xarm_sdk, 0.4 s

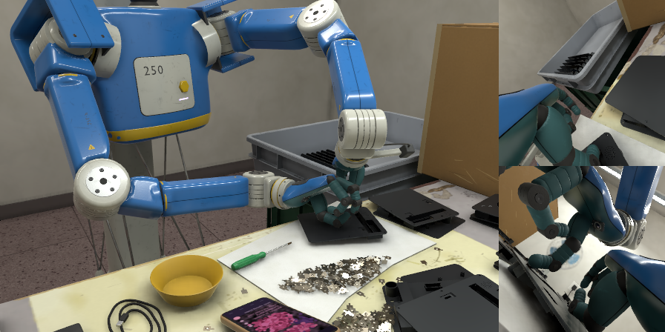R 634 50 792, 87 1 -49, 48 8 87, 0, tips 20 39 103, 18 62 108, 6 34 76. L 562 149 777, 1 10 -99, 79 -61 -5, 33, tips 15 -11 114, 15 -84 116, 6 -34 76. Base. Camera 1022 -606 1155, -67 66 -33, 70 71 0
right.set_servo_cartesian([634.4, 49.5, 792.1, 119.1, 3.9, 92.9])
right.set_gripper_position(0)
right.move_thumb(20.3, 38.5, 103.0)
right.move_index(17.8, 61.9, 107.8)
right.move_middle(5.8, 34.0, 76.1)
left.set_servo_cartesian([561.7, 148.9, 776.8, -177.0, -5.0, 52.0])
left.set_gripper_position(294)
left.move_thumb(15.2, -11.0, 114.3)
left.move_index(15.0, -84.0, 115.7)
left.move_middle(6.0, -34.4, 75.8)
base.move(0.0, 0.0, 0.0)

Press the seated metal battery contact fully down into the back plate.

right.set_servo_cartesian([634.9, 49.6, 791.4, 119.1, 3.9, 92.9])
right.move_thumb(21.1, 38.2, 103.4)
right.move_index(17.6, 61.5, 107.7)
right.move_middle(5.8, 34.7, 75.2)
left.set_servo_cartesian([562.0, 149.2, 775.0, -176.7, -5.0, 51.9])
left.set_gripper_position(306)
left.move_thumb(15.0, -9.2, 114.3)
left.move_index(14.8, -84.1, 115.4)
left.move_middle(5.9, -35.1, 74.9)
base.move(0.0, 0.1, 0.0)
